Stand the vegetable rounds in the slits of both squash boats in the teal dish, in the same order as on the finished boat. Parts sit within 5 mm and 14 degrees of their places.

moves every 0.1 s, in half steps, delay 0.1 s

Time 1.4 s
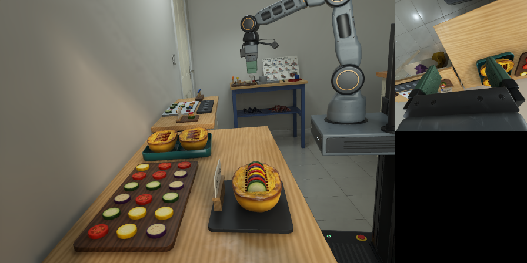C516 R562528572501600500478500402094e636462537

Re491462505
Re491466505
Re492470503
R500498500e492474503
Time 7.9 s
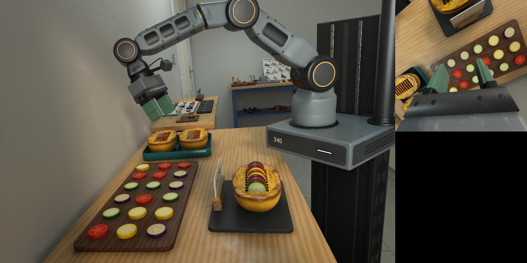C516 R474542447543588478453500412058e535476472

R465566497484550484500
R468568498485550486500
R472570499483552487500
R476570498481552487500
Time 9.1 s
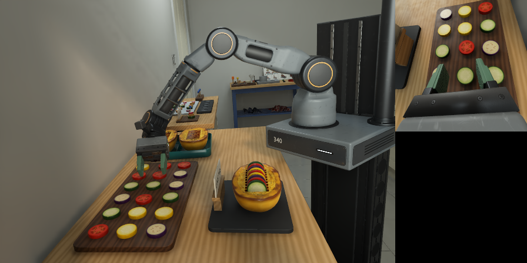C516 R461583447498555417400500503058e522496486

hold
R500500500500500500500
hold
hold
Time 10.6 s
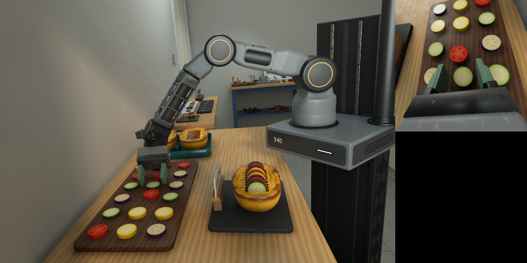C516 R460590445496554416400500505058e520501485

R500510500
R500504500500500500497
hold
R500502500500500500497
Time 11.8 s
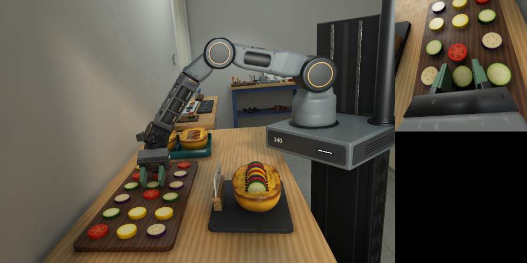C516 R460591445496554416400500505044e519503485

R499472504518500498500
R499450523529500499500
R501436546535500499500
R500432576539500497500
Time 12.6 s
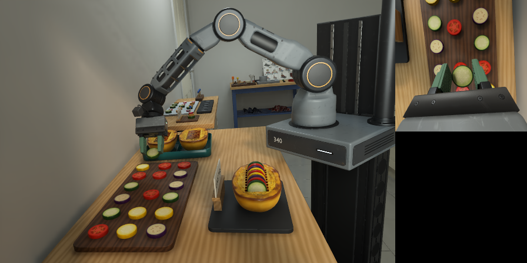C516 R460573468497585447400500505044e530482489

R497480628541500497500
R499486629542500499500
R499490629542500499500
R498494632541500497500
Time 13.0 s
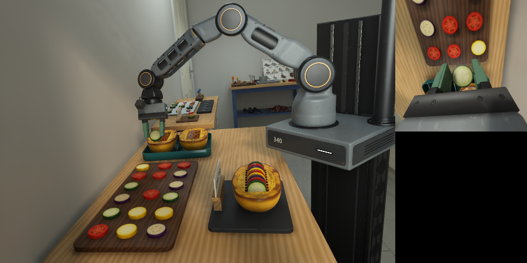C516 R459568495498597474400500505044e533479495

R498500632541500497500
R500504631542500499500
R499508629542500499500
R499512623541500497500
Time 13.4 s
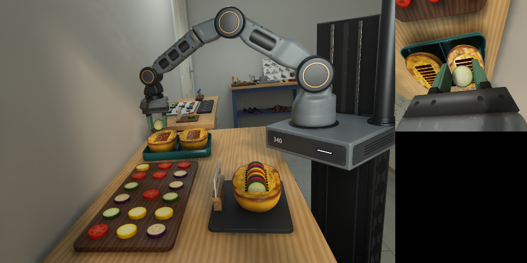C516 R459567524500600505400500505044e532481501

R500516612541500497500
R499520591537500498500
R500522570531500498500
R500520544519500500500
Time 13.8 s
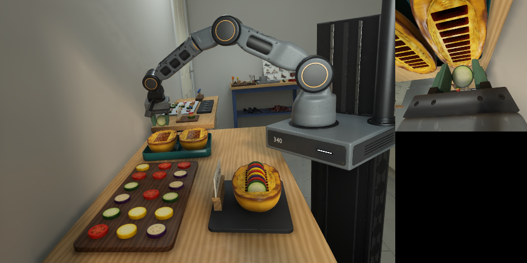C516 R459570546502595531400500505044e530487506

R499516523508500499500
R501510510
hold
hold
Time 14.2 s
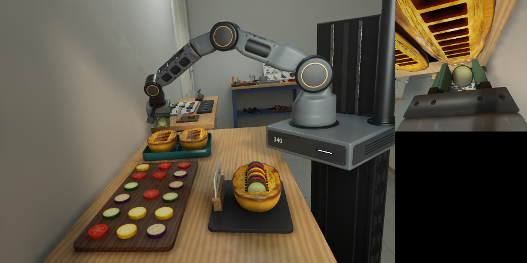C516 R459574554502591542400500505044e528490507

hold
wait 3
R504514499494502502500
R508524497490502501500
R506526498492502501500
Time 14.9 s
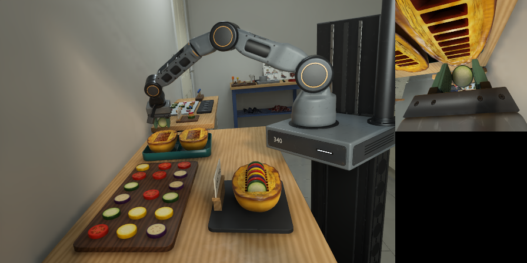C516 R459575554502591540400500505044e528490508

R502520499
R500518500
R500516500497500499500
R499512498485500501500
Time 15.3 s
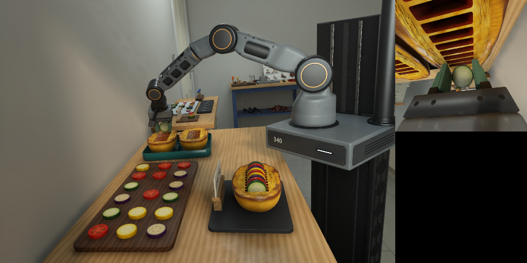C516 R460580554502593537400500506044e528492509

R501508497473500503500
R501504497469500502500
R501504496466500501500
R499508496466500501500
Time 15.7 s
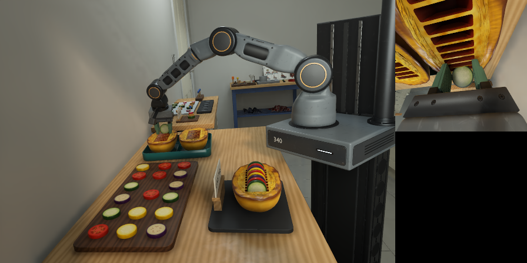C516 R460581553501598521400500506044e528494512

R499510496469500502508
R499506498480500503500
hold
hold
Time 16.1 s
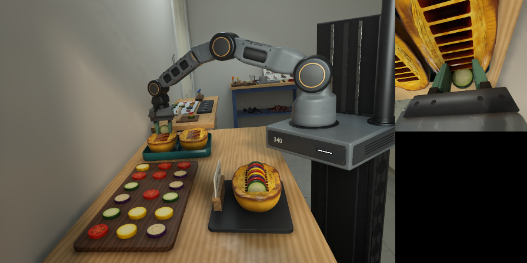C516 R460582553500600501400500506044e528498517

R500502500
hold
hold
hold
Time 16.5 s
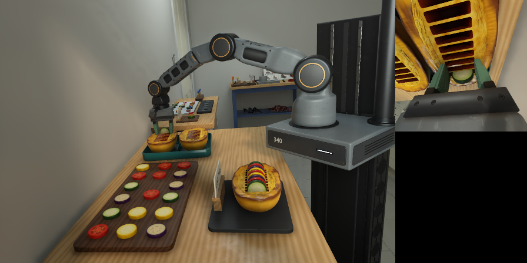C516 R460583553500600500400500506053e528499517

hold
hold
hold
hold
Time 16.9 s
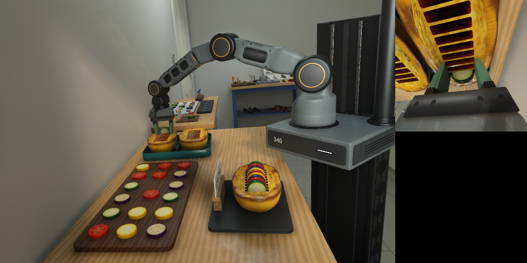C516 R460583553500600500400500506053e528499517

hold
hold
hold
hold
R500484500500500500506
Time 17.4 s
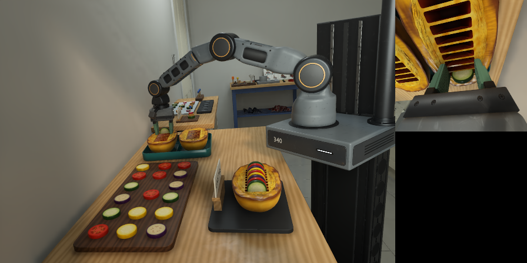C516 R460583553500600500400500506053e528499517

R500468494498500501500
R494462462487500500500
R487464424477498499500
R481472393469498502500
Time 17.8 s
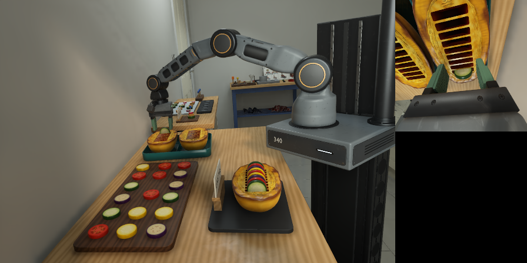C516 R459577549500600496400500507059e529496516

R478482372463500502500
R477490364459500503500
R477498362458500501500
R475502363458500501500
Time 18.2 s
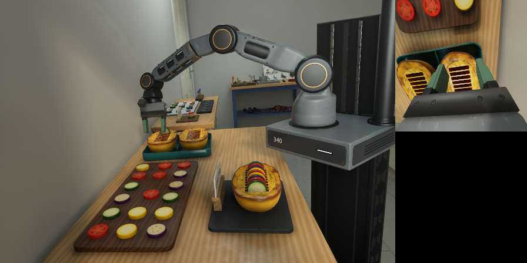C516 R454573519498594466400500506059e528492509

R475506363459500503500
R477512364459500503500
R479518368458500501500
R478528379458500501500
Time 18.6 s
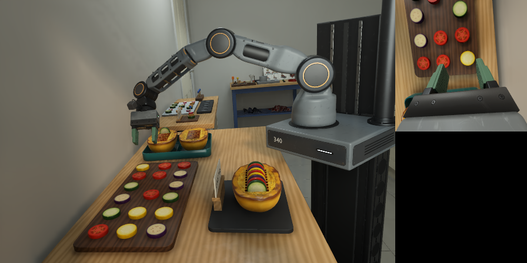C516 R449574489497580440400500506059e524495502

R481536393459500503500
R486540420465502503500
R491542448471502501500
R495536472479500501500
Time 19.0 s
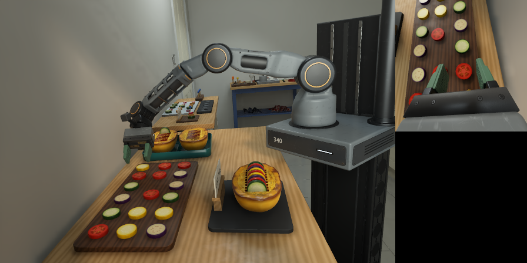C516 R445582469495560420400500506059e519507496

R498528488
R501514496
hold
hold
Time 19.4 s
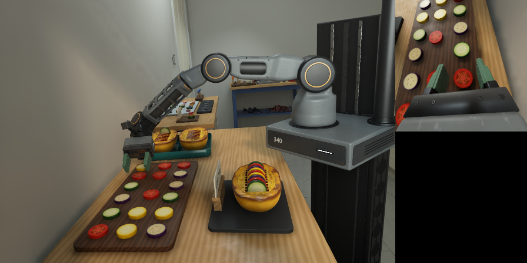C516 R444586466495554416400500506059e518514496

hold
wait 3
R501512504
R504524505500500500497
R501526504
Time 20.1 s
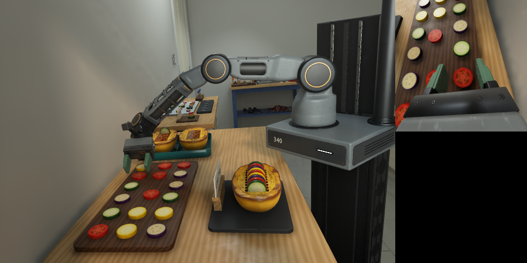C516 R445588467495555416400500506059e517515496

R500518500
R502510499
R500502500500500500497
hold
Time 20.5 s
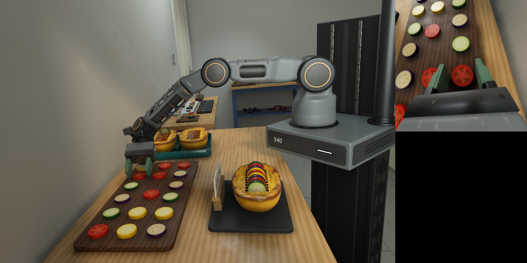C516 R445592467495554416400500506052e517518496

R500500500500500500497
hold
R499500498500500500497
hold
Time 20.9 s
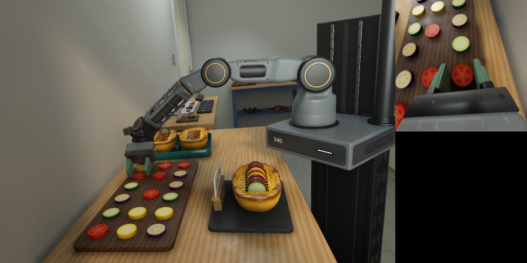C516 R445592467495554416400500506046e517518496

R500500500500500500497
hold
R500498500502500499500
R501488502511500501497
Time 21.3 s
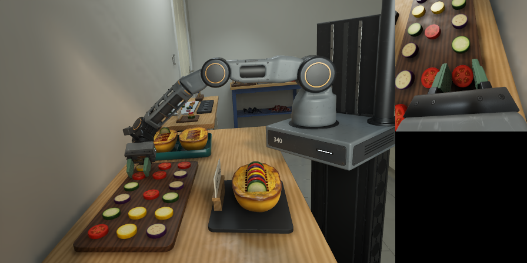C516 R445592467495555416400500506044e517518496

R502472506523500499500
R504450524535500499500
R508436548546500497500
R514434578552500497500
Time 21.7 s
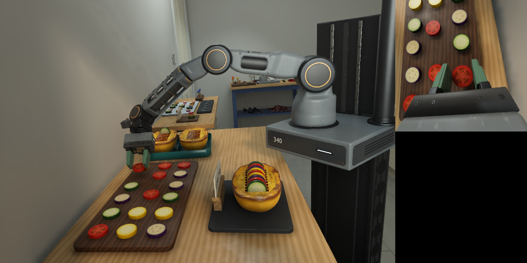C516 R445586469496567426400500506043e519508495

R518444604552500497500
R521458619551500495500
R523472625551500495500
R523482630554500497500
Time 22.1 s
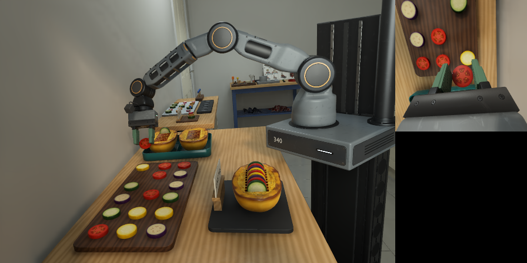C516 R450573493498592461400500506043e525491497

R523490631554500497500
R522498634551500495500
R524504633551500495500
R521510626554500497500
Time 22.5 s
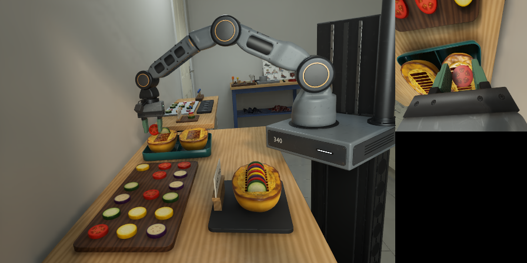C516 R454571518500600494400500506043e529486501

R519514612552500497500
R517522594547502497500
R514526571539500497500
R508522544525500498500
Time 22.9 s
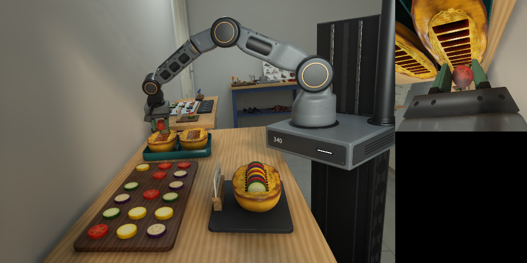C516 R459574545502594535400500506043e529487504

R505518521
R503512509504500499500
hold
hold
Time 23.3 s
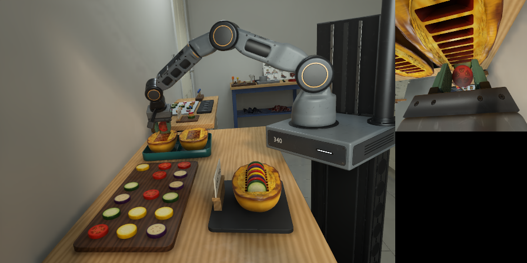C516 R460577549503591542400500506043e528490505

hold
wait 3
R499500504494500500500
R499500509488502502500
R498506507490502501500
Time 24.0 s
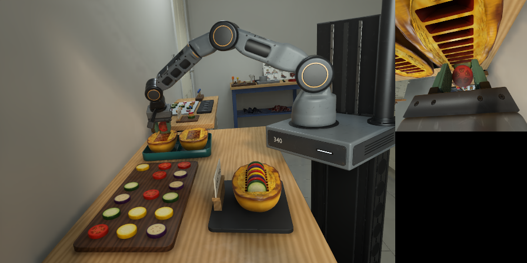C516 R460577549503591540400500506043e528490506

R501514502
R500518500
R500516500498500501500
R499510498488500502500
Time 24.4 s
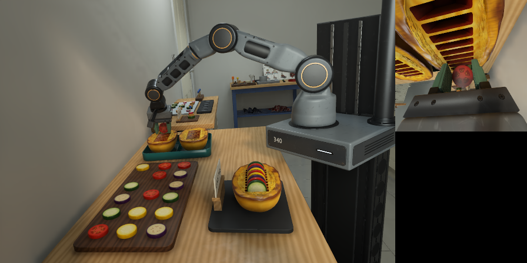C516 R459580550503593536400500507043e527492507

R499506498475500502500
R501506497469500502500
R501506496466500501500
R501506496466500501500
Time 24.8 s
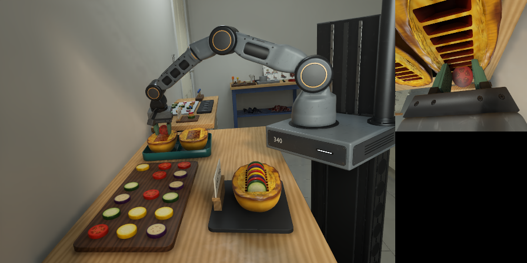C516 R459582550501598521400500507043e528493511

R499508496469500502509
R499508496480500503500
hold
hold
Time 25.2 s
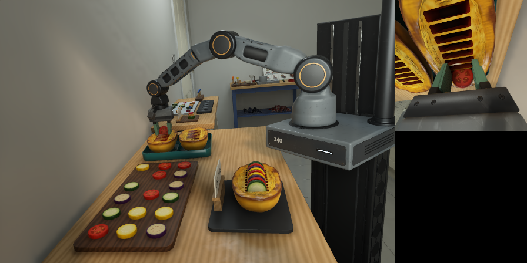C516 R459582549500600500400500507043e528497515

hold
hold
hold
hold
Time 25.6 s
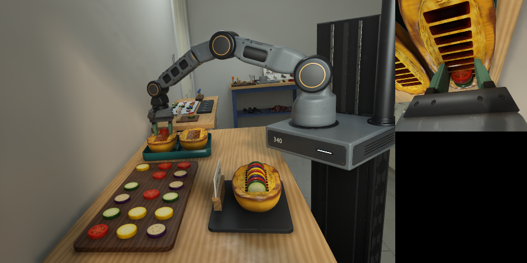C516 R459583549500600500400500507052e528497515

hold
hold
hold
hold
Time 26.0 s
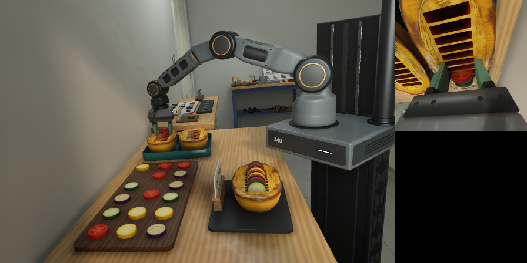C516 R459583549500600500400500507052e528497515

hold
hold
hold
R500486500500500500506
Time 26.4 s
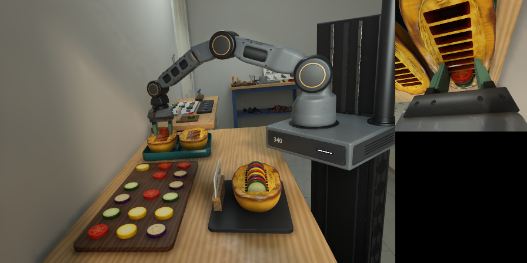C516 R459583549500600500400500507052e528497515

R503472495497500499500
R507464470489500499500
R514462440480498503500
R521468411473498503500
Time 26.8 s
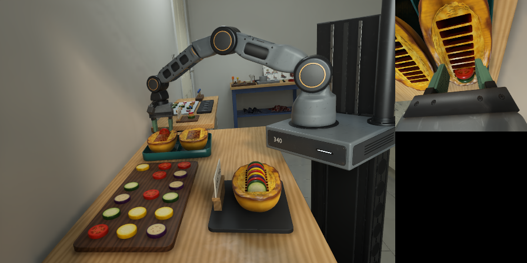C516 R460577544500600494400500507058e529493514

R527480392468500500500
R527490381465500501500
R527494381463500502500
R527498381465500501500
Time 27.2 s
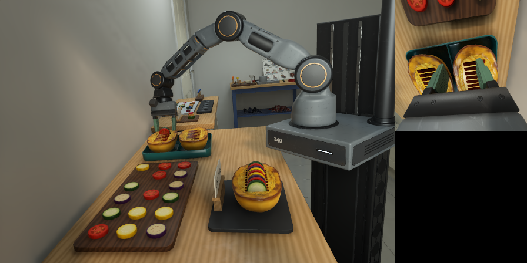C516 R466573521498596471400500506058e534483509

R528502383465500501500
R527506381465500501500
R528508383465500501500
R526514384463500502500
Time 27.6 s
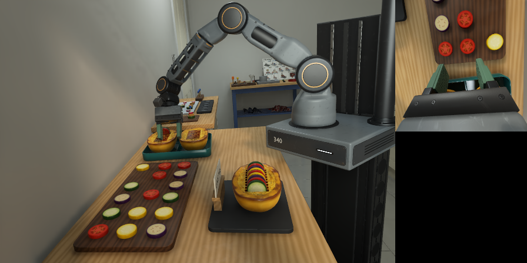C516 R472573495497585447400500506058e536477503

R526520388463500502500
R526528396465500501500
R522534408465500503500
R517540431467500503500
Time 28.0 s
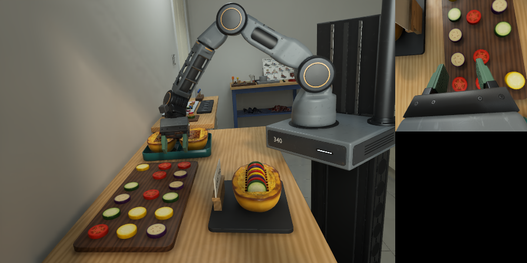C516 R477578471495568427400500507058e533478497

R512540454473500501500
R507534477484500501500
R503524491
R501512497498500501500
